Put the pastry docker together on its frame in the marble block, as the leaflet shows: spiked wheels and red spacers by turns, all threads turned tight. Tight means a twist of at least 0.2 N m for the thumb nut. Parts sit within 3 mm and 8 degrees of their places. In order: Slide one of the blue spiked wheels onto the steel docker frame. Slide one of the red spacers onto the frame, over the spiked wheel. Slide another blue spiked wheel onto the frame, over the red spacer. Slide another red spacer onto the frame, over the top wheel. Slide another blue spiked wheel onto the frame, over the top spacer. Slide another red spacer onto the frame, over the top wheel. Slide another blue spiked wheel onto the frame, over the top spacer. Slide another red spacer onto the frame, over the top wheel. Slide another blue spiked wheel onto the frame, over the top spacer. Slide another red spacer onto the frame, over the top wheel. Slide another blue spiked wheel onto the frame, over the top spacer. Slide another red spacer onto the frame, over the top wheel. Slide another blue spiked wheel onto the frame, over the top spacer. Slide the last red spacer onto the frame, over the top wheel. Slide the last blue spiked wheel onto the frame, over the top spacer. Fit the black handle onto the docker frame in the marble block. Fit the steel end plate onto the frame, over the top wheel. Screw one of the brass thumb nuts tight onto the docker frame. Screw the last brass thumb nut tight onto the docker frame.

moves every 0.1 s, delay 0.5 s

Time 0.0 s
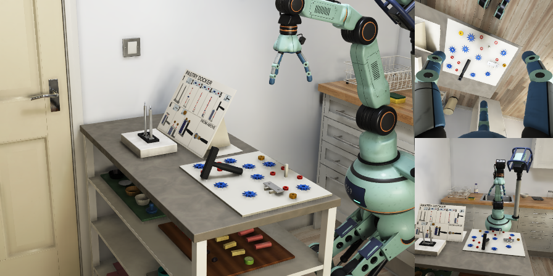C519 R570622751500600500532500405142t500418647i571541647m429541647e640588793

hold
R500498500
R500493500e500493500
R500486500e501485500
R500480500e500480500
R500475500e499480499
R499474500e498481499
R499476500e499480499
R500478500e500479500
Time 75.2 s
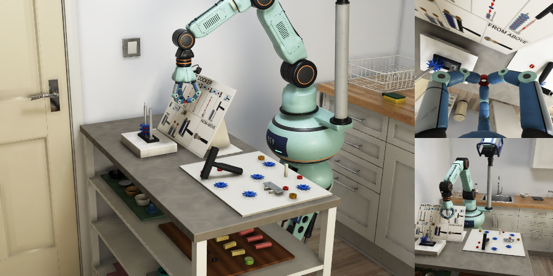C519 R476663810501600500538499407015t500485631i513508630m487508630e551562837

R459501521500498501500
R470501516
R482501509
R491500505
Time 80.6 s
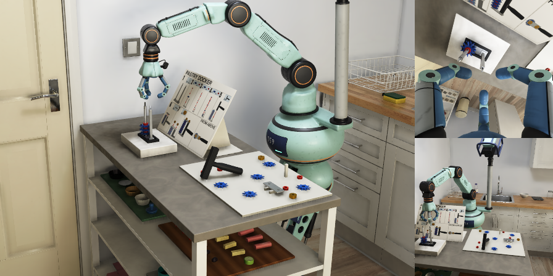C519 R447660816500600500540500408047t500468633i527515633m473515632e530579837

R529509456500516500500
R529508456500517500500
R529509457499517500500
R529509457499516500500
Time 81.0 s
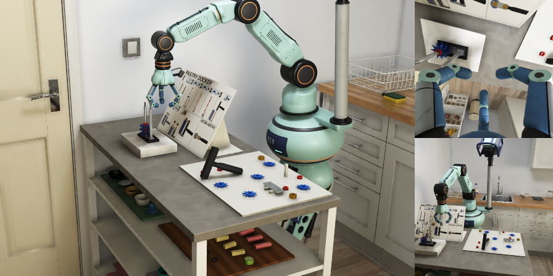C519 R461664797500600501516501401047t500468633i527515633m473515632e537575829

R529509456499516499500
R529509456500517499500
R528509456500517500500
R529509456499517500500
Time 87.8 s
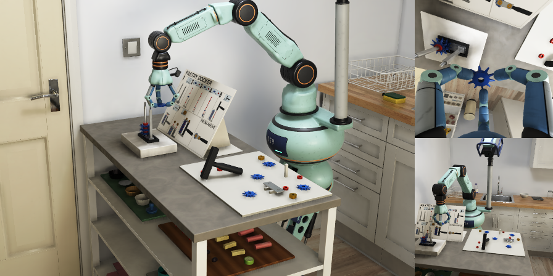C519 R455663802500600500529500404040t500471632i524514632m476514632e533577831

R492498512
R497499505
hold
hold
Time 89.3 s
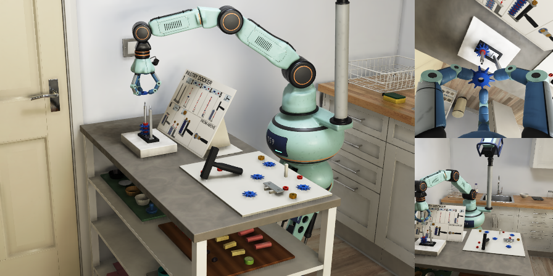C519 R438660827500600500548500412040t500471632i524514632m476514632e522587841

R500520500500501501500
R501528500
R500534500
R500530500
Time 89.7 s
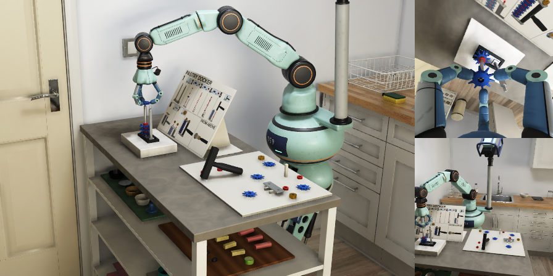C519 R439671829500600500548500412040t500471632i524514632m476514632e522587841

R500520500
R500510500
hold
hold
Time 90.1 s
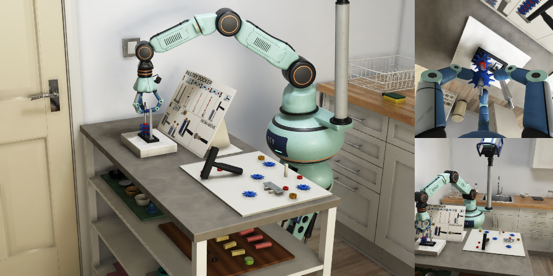C519 R439680829500600500547500412040t500471632i524514632m476514632e520590841

hold
Rm508496496
Rt500503499i497498498m504498498
Rt500499500i502501500m499501500
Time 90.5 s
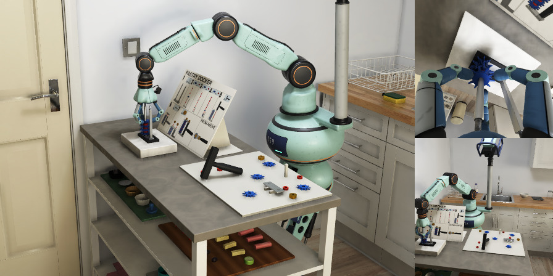C519 R439690829500600500547500412040t500471632i524514632m476514632e518593841

Rt500497500i504502500m497502500
Rm496502501
Ri503502501
Rm499501500
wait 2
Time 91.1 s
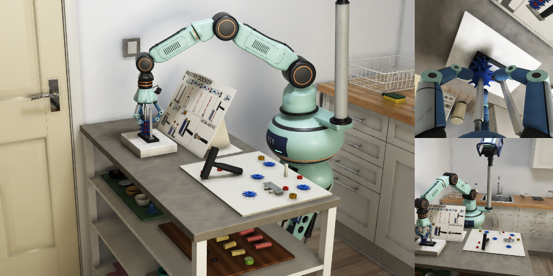C519 R439690829500600500547500412041t500471632i524514632m476514632e518593841

hold
R500495500
R500485500
R500473500
R500462500
R502460499
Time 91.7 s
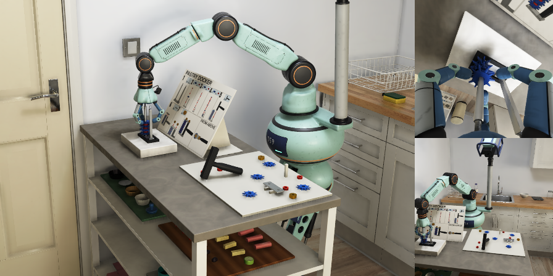C519 R439690829500600500547500412047t500468632i528516633m473516632e518593841

R506464496
R512471492
R517476489
R524484485
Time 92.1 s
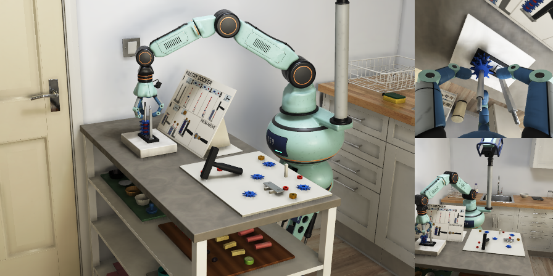C519 R439681829499600500547500412048t500468632i528516633m473516632e519591841

R531490481500501499500
R537496477
R542501474500502499500
R544503473500503500500
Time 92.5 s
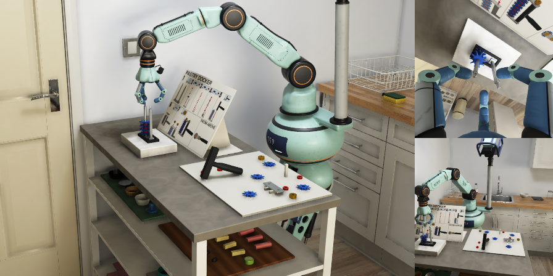C519 R442666826499600500547501412048t500468632i528516633m473516632e525583841

R544503472500503500500
R545504471500503499500
R546504472499503499500
R546504472499503499500
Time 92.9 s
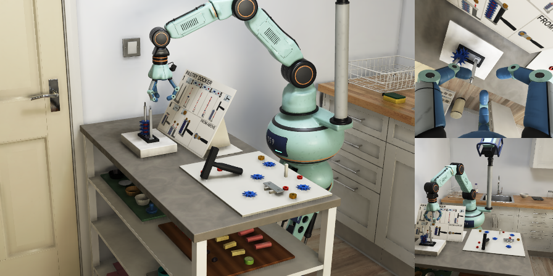C519 R457663818500600500546500411048t500468632i528516633m473516632e535573838

R545504472500503499500
R545505471500503499500
R545504472500503499500
R545504472
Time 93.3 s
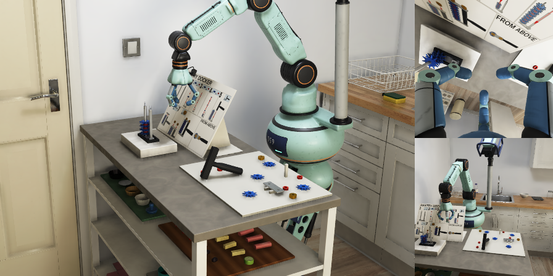C519 R477665806499600501542501409048t500468632i528516633m473516632e548564835

R545504472499502500500
R545504471499503500500
R544504472499503499500
R544505472500503499500
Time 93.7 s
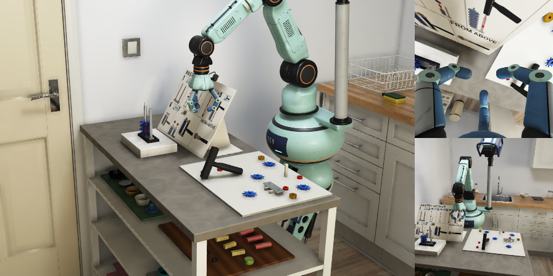C519 R498667793500600501537501407048t500468632i528516633m473516632e559559833

R545504471500503499500
R545504472499503499500
R545504472499503499500
R544505472499503499500
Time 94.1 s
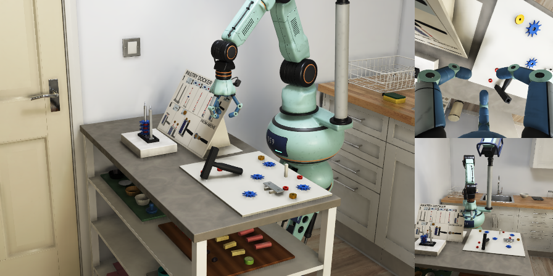C519 R518669781499600500534501406048t500468632i528516633m473516632e567556831

R545505471500503499500
R545504471500503499500
R546504471499503499500
R544505472499502499500
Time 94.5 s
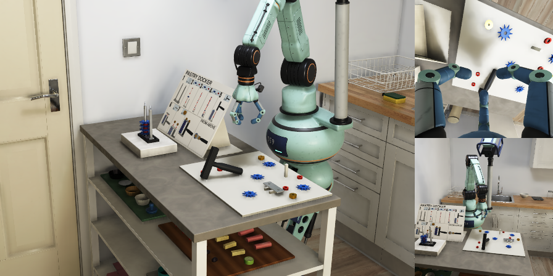C519 R538671769499600500529501404048t500468632i528516633m473516632e573555828

R542506472499502499500
R538510475
R533514478
R526518483500501500500
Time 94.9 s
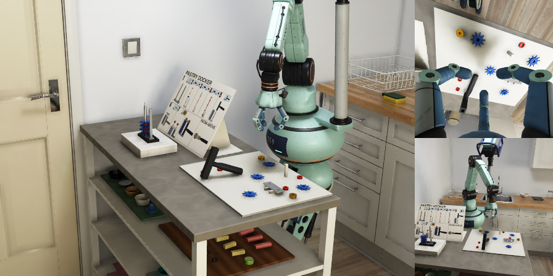C519 R559673757499600501524501403048t500468632i528516633m473516632e578556822

R520523487
R514529491499500499500
R508535495
R503540498
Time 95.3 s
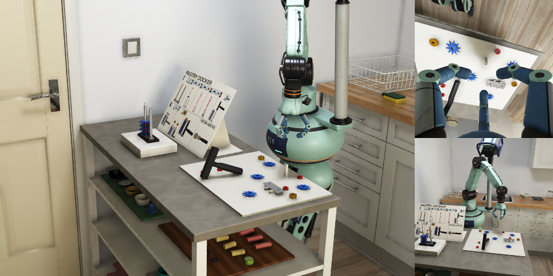C519 R577676746500600500522500402048t500468632i528516633m473516632e583559814

R501543500
R500539501
R500527500
R500514500
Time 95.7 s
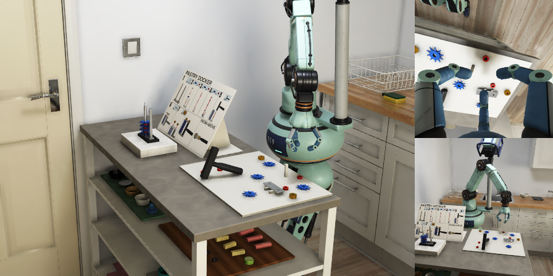C519 R585688741500600500521500402048t500468632i528516633m473516632e586564804

R500506500
R500502500
R500501500
hold
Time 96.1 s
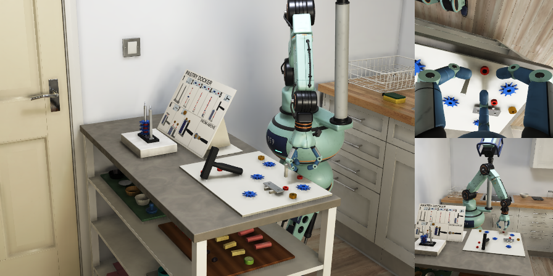C519 R585705741500600500521500402048t500468632i528516633m473516632e585572794

hold
hold
R500502500t500504500i496498499m504498500
R500504499
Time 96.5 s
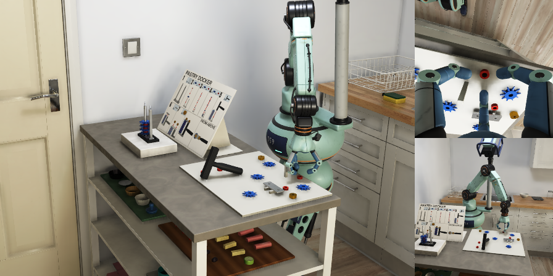C519 R585708741500600500521500402048t500468632i528516633m473516632e585574791

R500505499i496497500m504498500
R500505499t500506500i496498500m504498500
R500505499i496498500m504497500
R500506500t500501500i499500500m500499500
R500506500t500501499i497498498m503498498
R500505500t500501500i498499500m501499500
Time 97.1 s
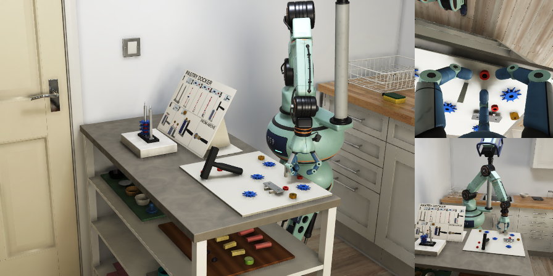C519 R585709741500600500521500402042t500471632i525515632m475515632e585575791

R500505500t500501499i497498499m503498499
R500505500t500503499i494496498m506497498
Rt500501500i499499500m501500500
Rt500503500i497498499m503498499
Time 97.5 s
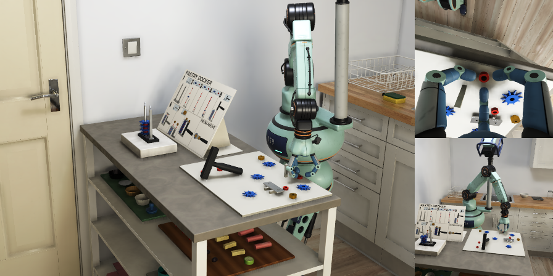C519 R585711740500600500521500402033t500476632i522513632m479512632e585577789

Rt500499501i503502502m497502502
Rt500499501
Rt500505501i497498502m503498502
Rt500501500i499500500m501500500
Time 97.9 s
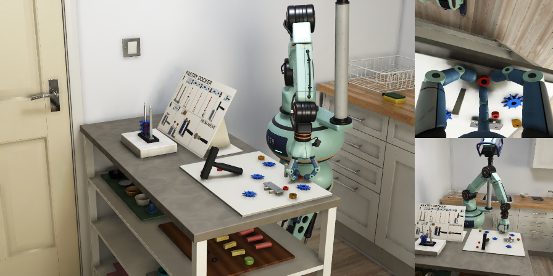C519 R585713740500600500521500402028t500477631i519511631m481510631e585578788

Rt500503499i496497498m504497498
Rt500506497i492495495m508496495
R500499500t500507497i491495495m509495495
R500489500
R500477500t500505498i494497497
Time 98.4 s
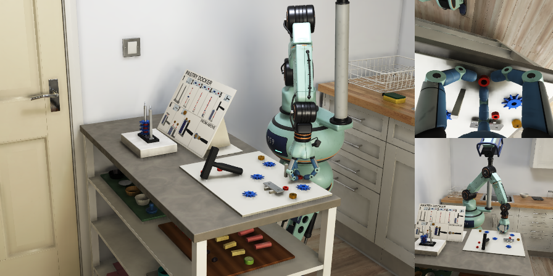C519 R585713740500600500521500402027t500478632i519511632m481511632e585578788

R500464500t500504498
R499454500
R499453500
R497456501
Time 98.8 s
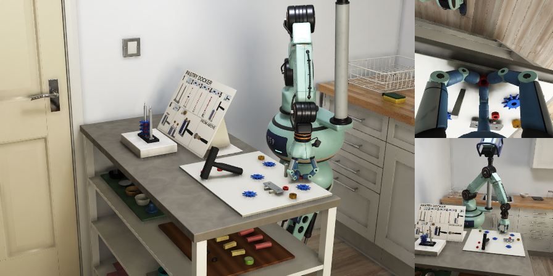C519 R585713740500600500521500402015t500484631i513507630m487508630e585578788

R492463504
R486470508
R479476513
R472481517
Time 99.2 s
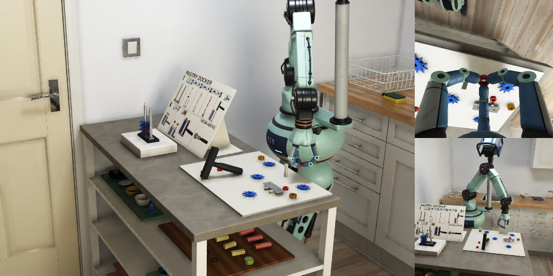C519 R585699741500600499521499402015t500484631i513508630m487507630e586570797

R465486522
R460491525
R455494528
R454496529
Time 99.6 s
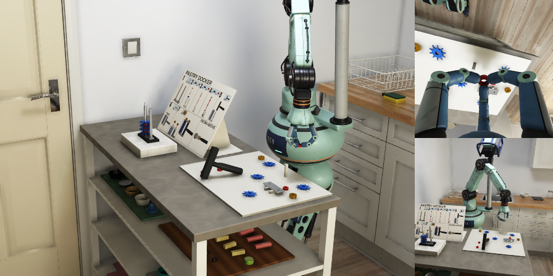C519 R582682742500600499521499402015t500484631i513508630m487507630e585562808

R454496529501501501500
R453496529
R454496529
R454496529
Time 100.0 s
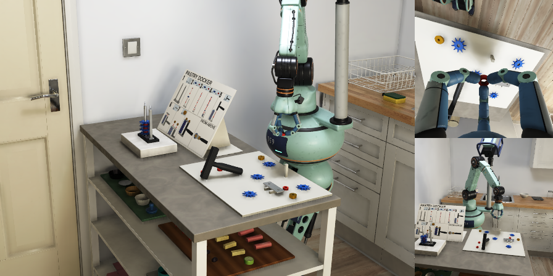C519 R567675751501600499521499402015t500484631i513508630m487507630e581558818

R453496529
R453496529
R453496529
R453496528
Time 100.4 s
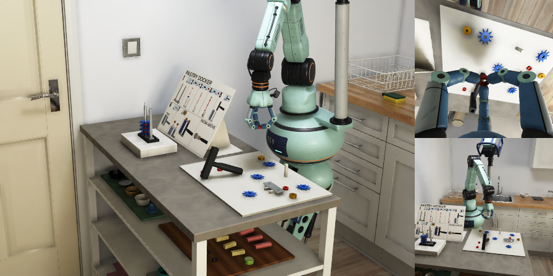C519 R546673764501600500521499402015t500484631i513508630m487507630e575556825

R453496529501501501500
R453496529
R453496529
R453497529
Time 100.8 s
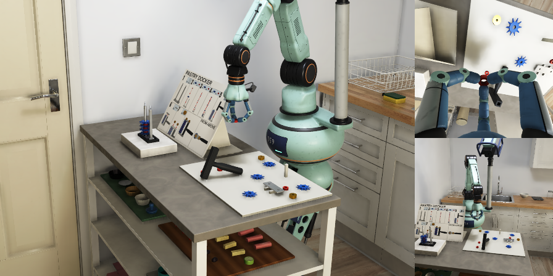C519 R525671777501600500521499402015t500484631i513508630m487507630e570556829

R453497529500501500500
R452496529
R453496529
R453496529
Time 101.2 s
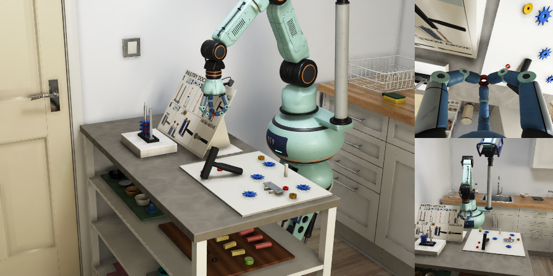C519 R504669789500600500520500402015t500484631i513508630m487507630e562558832

R453497529
R453497530
R454496529
R454496528501501501500
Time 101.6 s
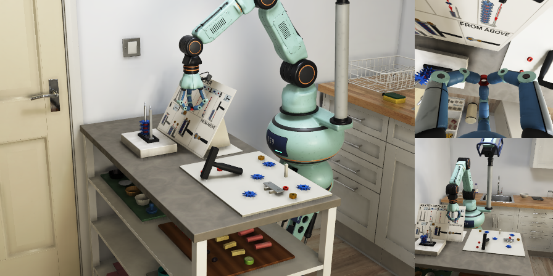C519 R483667802501600499519499402015t500484631i513508630m487507630e551562834

R456497527
R460497525
R470498519500500501500i494496496m507498497
R482499511
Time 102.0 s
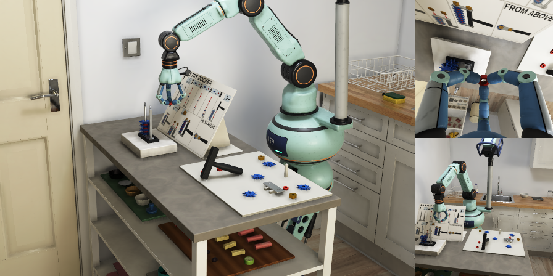C519 R462665815501600500519499402015t500484631i513508630m487507630e539570837

R491499505
R497500502
R499500501
hold
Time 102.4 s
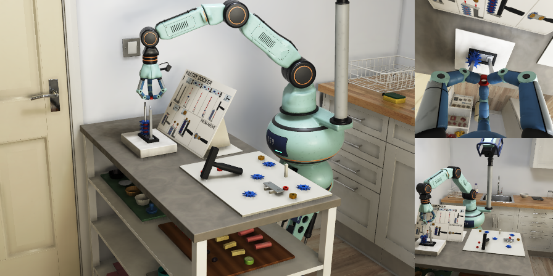C519 R443664826501600500519500402015t500484631i513508630m487507630e526582841

hold
hold
hold
R501510500
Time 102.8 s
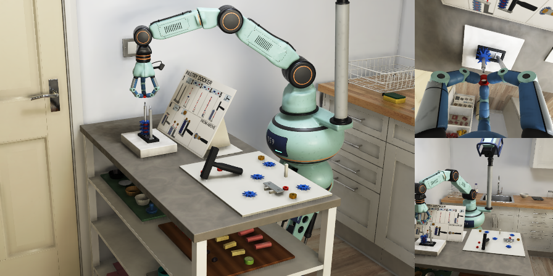C519 R438663829500600500519500402015t500484631i513507631m488508631e522586842

R501519501
R501521501
R501519501
R500517500
R500517500
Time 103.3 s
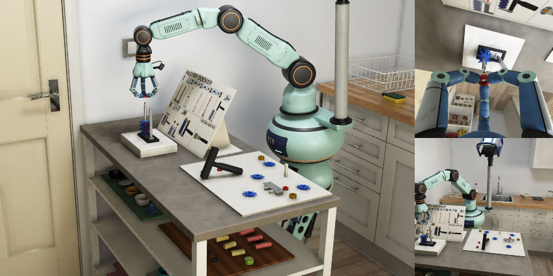C519 R438664830500600500518500402015t500484631i513507631m488508631e522586842

R500524500
R500531500
R500529500i493497495m506496495
R500521500
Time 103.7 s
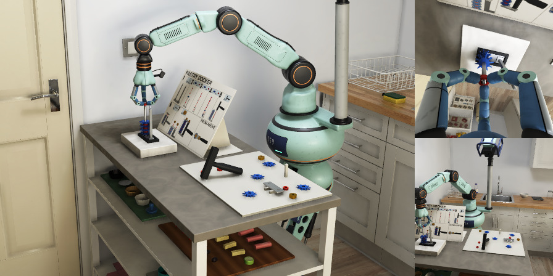C519 R438673830500600500518500402015t500484631i513507631m488508631e521588842

R501510500
hold
R500500500
Rt500501500i496498498m504498498
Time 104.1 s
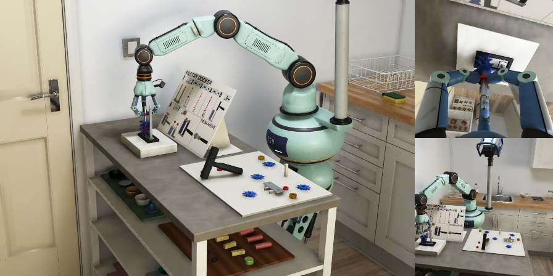C519 R438684830500600500518500402015t500484631i513507631m488508631e519591842

Ri497498499m503499499
Ri499499500m501500500
Rt500499500i501501500m499501500
Rt500497499i502502499m497501499
Rt500495500i504503499m496502499
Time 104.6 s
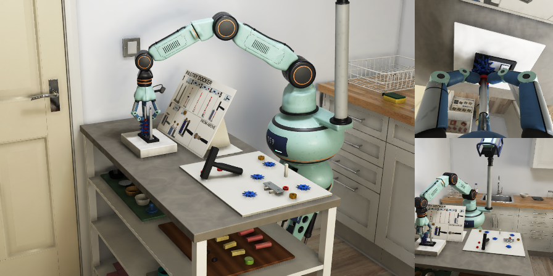C519 R438688830500600500518500402015t500484631i513508630m487508630e518593841

Rt500485501i514508500m486508500
Rt500487502i512507502m488507502
Ri509505502
hold
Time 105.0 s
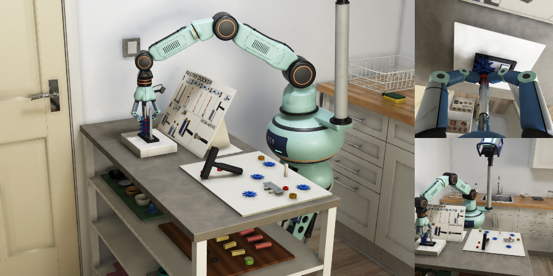C519 R438688830500600500518500402016t500483632i514508631m487508631e518593841

hold
R500498500t500500499
R500489500
R500478500
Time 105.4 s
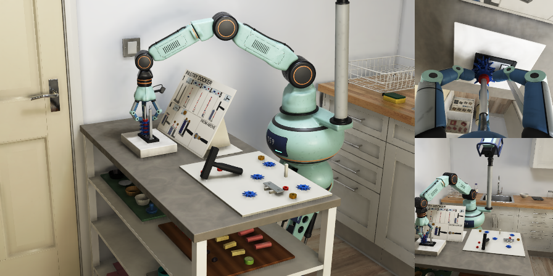C519 R438688830500600500518500402040t500471633i524514631m477514631e518593841

R500466500
R500458500
R503459498
R507463496
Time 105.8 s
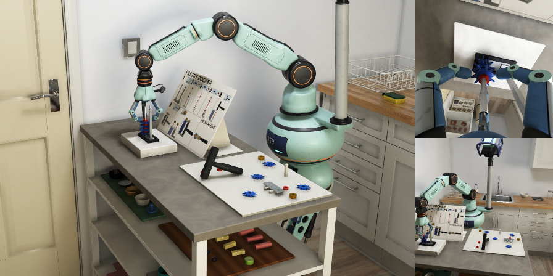C519 R438687830500600500518500402047t500468633i527516632m473516632e518593841

R514470493
R521475489
R529481485500502500500
R535487482500503499500
